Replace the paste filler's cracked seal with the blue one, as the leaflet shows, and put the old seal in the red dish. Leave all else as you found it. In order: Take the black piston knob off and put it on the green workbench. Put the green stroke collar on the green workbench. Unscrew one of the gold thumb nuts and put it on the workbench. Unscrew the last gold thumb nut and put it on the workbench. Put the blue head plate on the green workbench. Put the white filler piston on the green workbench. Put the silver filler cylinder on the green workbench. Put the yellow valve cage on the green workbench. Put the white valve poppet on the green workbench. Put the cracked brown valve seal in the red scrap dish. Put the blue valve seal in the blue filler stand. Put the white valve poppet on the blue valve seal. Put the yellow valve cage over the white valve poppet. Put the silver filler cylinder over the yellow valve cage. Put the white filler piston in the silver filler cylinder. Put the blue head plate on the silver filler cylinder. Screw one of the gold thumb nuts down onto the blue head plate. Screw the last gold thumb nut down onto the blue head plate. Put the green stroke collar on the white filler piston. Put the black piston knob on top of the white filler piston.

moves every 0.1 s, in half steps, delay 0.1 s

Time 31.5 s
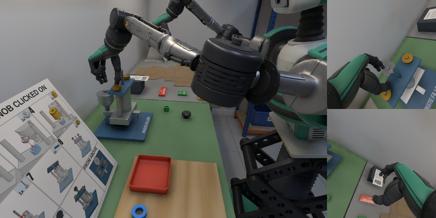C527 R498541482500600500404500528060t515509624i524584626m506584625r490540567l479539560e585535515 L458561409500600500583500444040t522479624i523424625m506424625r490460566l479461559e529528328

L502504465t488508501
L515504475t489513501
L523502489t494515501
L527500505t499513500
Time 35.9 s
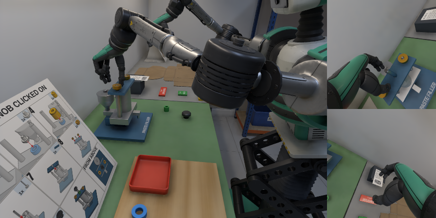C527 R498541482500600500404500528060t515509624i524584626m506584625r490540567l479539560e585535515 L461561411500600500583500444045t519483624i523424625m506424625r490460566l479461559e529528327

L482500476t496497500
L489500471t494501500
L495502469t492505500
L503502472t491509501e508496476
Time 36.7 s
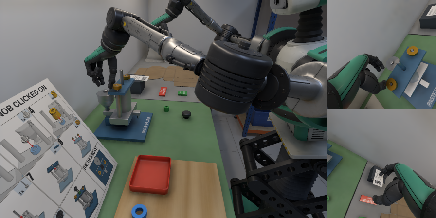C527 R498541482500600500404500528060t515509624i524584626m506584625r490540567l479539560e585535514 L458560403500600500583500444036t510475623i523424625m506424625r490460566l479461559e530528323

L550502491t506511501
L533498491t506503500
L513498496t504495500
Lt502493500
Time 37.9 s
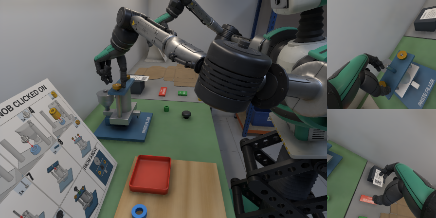C527 R498541482500600500404500528060t515509624i524584626m506584625r490540567l479539560e585535514 L463560409500600500583500444052t516491625i523424625m506424625r490460566l479461559e529528325

L477500497t498491499
L476500487t497494500
L479500476t495496500e501496496
L484500469t493499500
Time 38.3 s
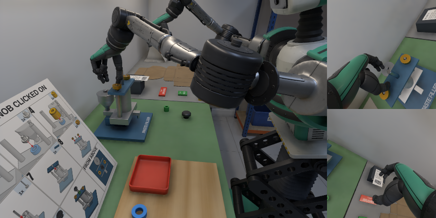C527 R498541482500600500404500528060t515509624i524584626m506584625r490540567l479539560e585535514 L459560410500600500583500444040t520479624i523424625m506424625r490460566l479461559e528528328

L492502466t492503500
L503504469t493507500
L513502479t495511501
L523502492t498513501
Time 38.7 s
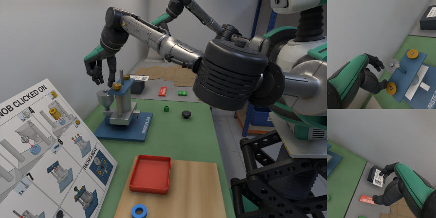C527 R498541482500600500404500528060t515509624i524584626m506584625r490540567l479539560e585535514 L457560404500600500583501444033t513472623i523424625m506424625r490460566l479461559e529528325

L528500506t501512501
L528500518t504512501
L525498529t508509501
L518498536t512503502
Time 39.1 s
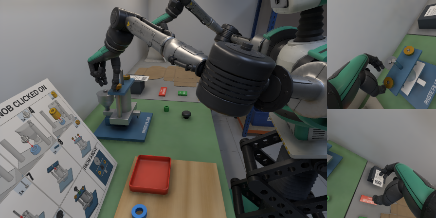C527 R498541481500600500404500528060t515509624i524584626m506584625r490540567l479539560e585535514 L461561403500600500583500444047t504486623i523424625m506424625r490460566l479461559e530528322

L506498535t514496502
L494500528t513489501
L483500514t507487500
L479500498t502490500
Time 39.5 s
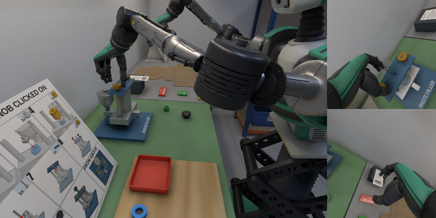C527 R499541482500600500404500528060t515509624i524584626m506584625r490540567l479539560e585535514 L463560410500600500583500444052t518491625i523424625m506424625r490460566l479461559e529527326

L479500487t497495500
L481500477t494497500
L485500470t491500500
L492500466t489504500
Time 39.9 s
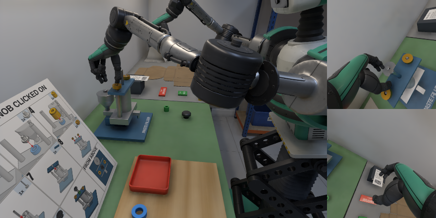C527 R498541482500600500404500528060t515509624i524584626m506584625r490540567l479539560e585535515 L458560409500600500583500444039t523478624i523424625m506424625r490460566l479461559e528528328

L503502469t490509500e506494477
L516502479t494512500
L524500493t498512501
L528498503t501508501
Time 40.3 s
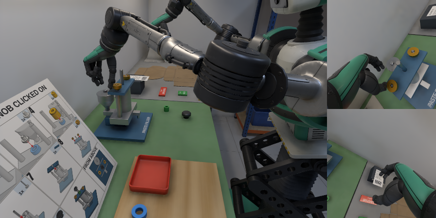C527 R498541482500600500404500528060t515509624i524584626m506584625r490540567l479539560e585535514 L458560403500600500583500444041t510479623i523424625m506424625r490460566l479461559e530528323

L538500499t504505501
L547502491t506500500
L531500489t506498500
L511498495t503496500
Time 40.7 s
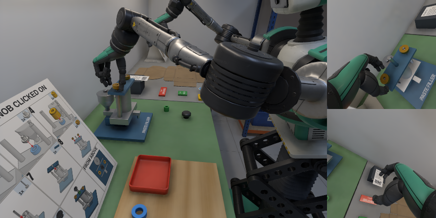C527 R498541482500600500404500528060t515509624i524584626m506584625r490540567l479539560e585535514 L466561402500600500583500444049t512488624i523424625m506424625r490460566l479461559e532528318

Lt502496500
hold
hold
Lt500499500
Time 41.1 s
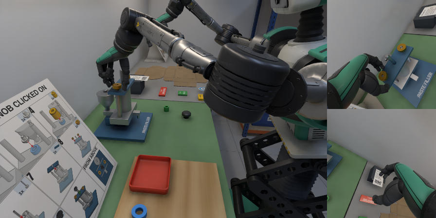C527 R498541482500600500404500528060t515509624i524584626m506584625r490540567l479539560e585535514 L467561402500600500583500444045t515484624i523424625m506424625r490460566l479461559e532528317

Lt500495500i500506500m500505500
L500498500500498500500t500490500i500511500m500511500
L499498501500496500500t500497500i500501500m500501500
L500498500500494500500t501490498i500504499m500504499r500500498l500499499
L500500500500492500500t500498500i500503500m500503500r499500500l500500501
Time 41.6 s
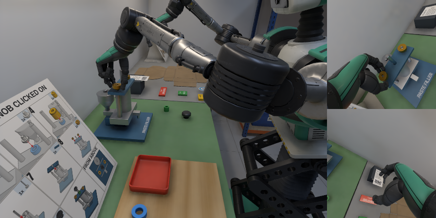C527 R498541482500600500404500528060t515509624i524584626m506584625r490540567l479539560e585535514 L467561402500600500584500445031t515477624i524431626m506431625r490460566l479461559e532528317

L501500499500490500500t500497500i500505500m500504500l500500501
L500498500500466500500t500504501m500504501r500500501
L500498500499426499500t500495499i500501499m500501499r500500499l500500499e494472534
L501500501500398497500t501486497i499505498m500505498r500500497l501500497
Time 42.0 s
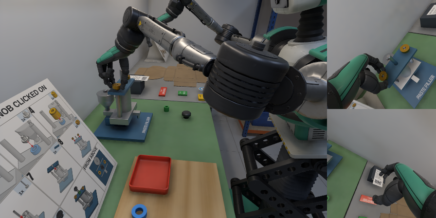C527 R498541482500600500404500528060t515509624i524584626m506584625r490540567l479539560e585535514 L467561401500600500590500457027t515475624i524433625m506433625r490460566l478461560e532527318

L501498504500388500500t502480494i499508497m500507496r500500497e487468576
L500498503499388501500r500500497l501499497
L500498503499388501500t502482495i499510498m499509497r500500497l501499497
L501500501499386499500e493494620
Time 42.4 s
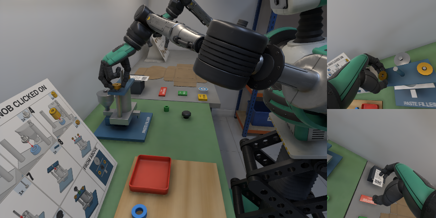C527 R498541482500600500404500528060t515509624i524584626m506584625r490540567l479539560e585535514 L467561401500600501594499533022t515472623i524434624m506434624r490460563l479461557e529521333

L500500500499386499500r500500497l500500498e506490627
L501498501499412499500r500499497l500500498
L501496501499458499500
L501494499499488499500r500499497l500499498
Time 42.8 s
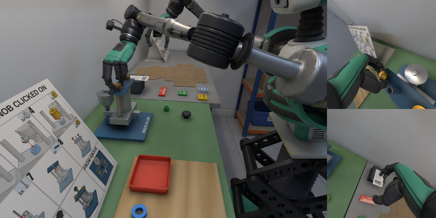C527 R498541482500600500404500528060t515509624i524584626m506584625r490540567l479539560e585535514 L466560402500600500544500590022t515472624i524434625m506435624r490460560l479460554e530520357

L501492499
hold
L501496501r500499499l500499499
hold
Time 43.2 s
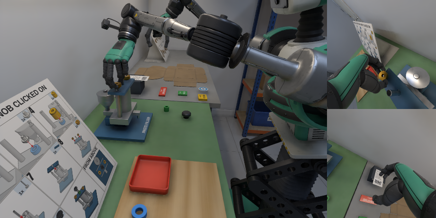C527 R498541482500600500404500528060t515509624i524584626m506584625r490540567l479539560e585535514 L466559401500600500539500592022t515472624i524434625m505435625r490459557l478459552e530520359

hold
Li498510497r499499499
Rt500505500i500496500m500495500 L501492499
L501478499
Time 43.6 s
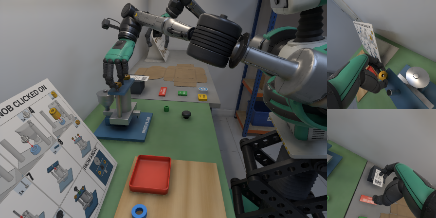C527 R498541482500600500404500528060t515509624i524584626m506584625r490540567l479539560e585535514 L466559402500600500539500592022t515472624i523434625m505435625r490458556l478458551e530520359

Rt500505500i500496500m500495500 L504468499501502501500
Rt500504500i500495500m500495500 L509468497500506500500
Rt500504500i500495500m500496500 L513476496500512500500
Rt500504500 L514488497500520500500e504480463
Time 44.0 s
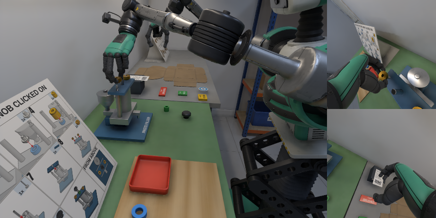C527 R498541482500600500404500528050t515514624i524580626m506578625r490540567l479539560e585535514 L467554401500600500541500591022t515472624i523434625m505435624r489457556l478458551e531517359

Rt501514498i500493499m500493499r500500498l500500499 L518502496500530500500e502476451
Rt500501500i500499500m500499500r500500499 L524510493500536500500
R500492497 L527514491501536499500
R499478496r500500501 L528514492503538500500t500482495
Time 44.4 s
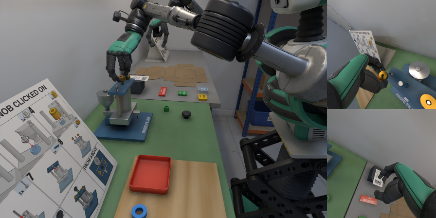C527 R498541482500600500404500528034t516524624i524573625m506572625r490540565l479539559e585535514 L471554400500600500559500581022t515472624i523434625m505435624r489457556l478458551e531514348

R493466484 L527516493501538501500
R484464466m500501500 L528518492500538500500
R470474443 L528518492501538499500
R459490423 L527516491501538499500e511500445
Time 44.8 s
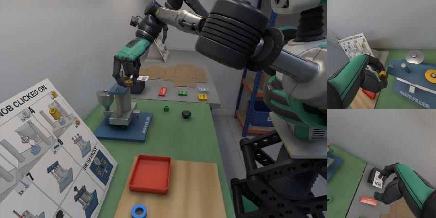C527 R496535478500600500404500528042t515518624i524575626m506575625r490540566l479539559e581532511 L477558399500600500579500561022t514472624i523434625m505435625r489457556l478458551e531514335

R454498411500498500500 L527516491500538500500
R451502409 L528516492500538500500
R451502409 L528518492500538500500
R454502409500498503500 L528516492500536500500t502483495i499510497m501507498
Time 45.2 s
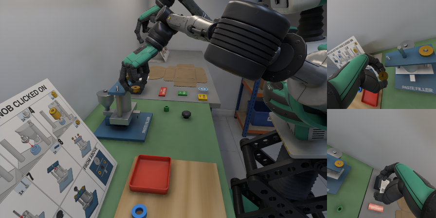C527 R487534461501600500404501527042t515518624i524575626m506575625r490540566l479539559e569528500 L483562397500600501593500536022t514472624i523434625m505435625r489457556l478458551e533515324

R454502409 L528516492501536499500
R452500410 L528516492501538499500
R456504417501498501500 L528518492500538500500
R466510433 L528518492500538500500t501484495i499509497
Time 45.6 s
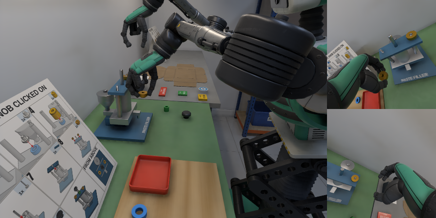C527 R476535441501600500403501526042t515518624i524575626m506575625r490540566l479539559e559524483 L489566395501600501600499509022t514472624i523435625m507434625r489457556l478458551e536519314

R477522453 L528518492500538500500t501485495e522512457
R485532470 L528516492500538500500t502486496i499508498m499507498
R492540486 L528516492500538500500t502484496
R496536496 L528516492501538499500t502482495i499509497m499508497
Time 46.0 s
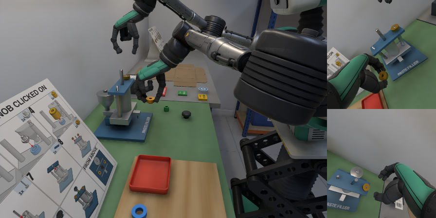C527 R470539430501600501403500525042t515518624i524575626m506575625r490540566l479539559e555524473 L495570393501600501598499480022t514472624i524435625m507434625r489457556l478458551e540522305

R500526500 L528518492501538499500t502480494i498512496m500510496
R503512500 L528518492500538500500t502481495i498512497
L528518492501538501500t502482495i498511497m500509497
L528518492501538499500
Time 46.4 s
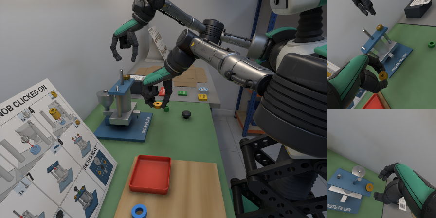C527 R470545429500600501403500525042t515518624i524575626m506575625r490540566l479539559e555527475 L502574392501600501587499450022t514472624i523435625m506435625r489457556l478458551e546529295

R500498500 L526518492501536499500t502484495i499509497m500507498
L524520493500536500500t502487496i499507498m500505498
L524522493500538500500t502489498i499506499m500504499e519508482
L521522493500538500500t502491498i499505499e517508483
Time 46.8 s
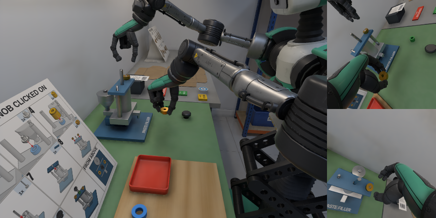C527 R470545429500600501403500525042t515518624i524575626m506575625r490540566l479539559e555527475 L508579390502600501569499428023t515473624i524435625m506435625r489457556l478458551e550532290

L520520495500538500500t501488497i499507498m500505498
L520524495501538499500t501490498i499506499m500504499
L517526495501538499500t500493498i500505498m500503499
L517528495500536500500t500494499i500504499m500502500
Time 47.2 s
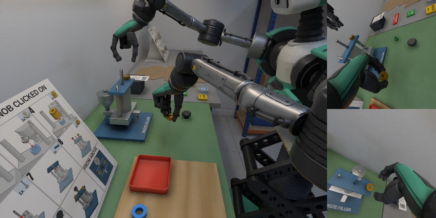C527 R470545429500600500403500525042t515518624i524575626m506575625r490540566l479539559e555527475 L512583389502600501549500413023t515473624i524435625m506435625r489457556l478458551e552534288

L520544495500528500500t500495499r500500501l501501501
L526574492t501493499i499504499m500503499r500501502l501501502
L524584493r500500502
L513568496t501494499
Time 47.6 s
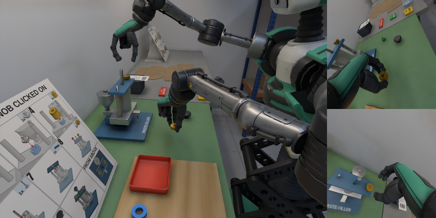C527 R470545429500600500403500525042t515518624i524575626m506575625r490540566l479539559e555527475 L516593388503600501532500405024t515473624i524435625m506434626r490458557l478459552e554538287

L504546499t501495499i499503499m500501499r500500501
L503532500t501496499l500500501e496502504
L503520500i500502500r500501502l500501502
L500506500t501493498i500504499m500503499
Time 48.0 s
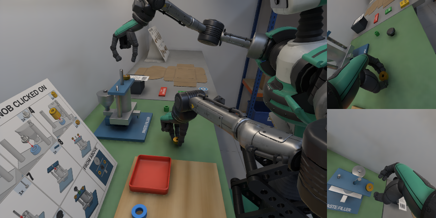C527 R470545429500600501403500525042t515518624i524575626m506575625r490540566l479539559e555527475 L518605387503600501532500405024t515474625i524434625m506434625r490458559l478459553e554541287

Lt501488497i499506499m500504499l501500500
Lt501483495i499509497m500507498r500499498l501499499
L500502500t501480494i498511497m499509497l501499498
Lr500499497l500499498
Lt501486496i499507498m500506498
R499502499500504500500 Lt501495499i500502499m501502499r500500501l500500501
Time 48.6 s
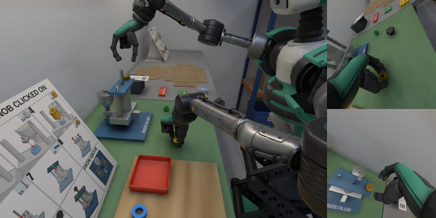C527 R470545429500600501403500525042t515518624i524575626m506575625r490540566l479539559e555527475 L518606387503600501532500405022t515473624i524435625m506435625r490458558l478459553e553541287

R499504499500512500500 L499500499t500501500i500499500m501499500
R500506497500520500500 Lt500501500i500498500m500498500
R500508497500528500500 L500500500t500502500i500498500m500498500
R499508496500532500500 Lt500502500i500498500m500497500
